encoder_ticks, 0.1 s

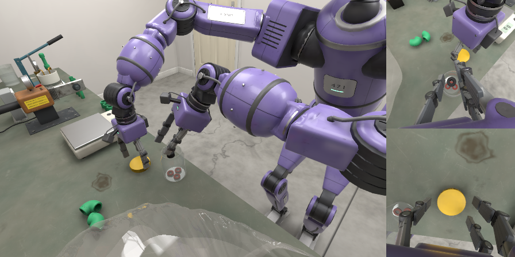R joints -46 137 49 76 -60 57 15, 618 -418 42, 0 0 -100, -4 -100 0, 94. L joints 115 24 -71 98 54 -73 -110, 565 -284 146, 39 -42 -82, -54 -82 16, 31. Torso joints 304. Camera 818 138 538, -53 -62 -58, -73 68 -7
1520,3605,2611,2918,1360,2697,2216,94,3354,2322,1243,3161,2660,1217,799,31,304

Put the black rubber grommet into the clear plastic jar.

1489,3612,2628,2909,1354,2681,2215,94,3357,2322,1245,3162,2663,1214,799,42,301
